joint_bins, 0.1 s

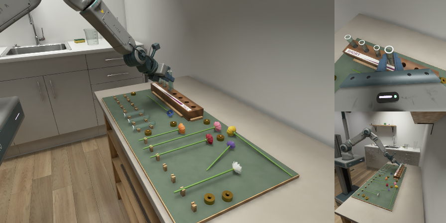R joints -20 53 -3 90 -22 -17 9, 764 253 952, 73 33 -59, 51 -85 15, 19. Torso joints 588. Base. Camera 440 -679 1273, 28 85 -44, 95 -33 -2

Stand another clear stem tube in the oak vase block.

127 132 127 123 136 128 132 29 128 128 128 128
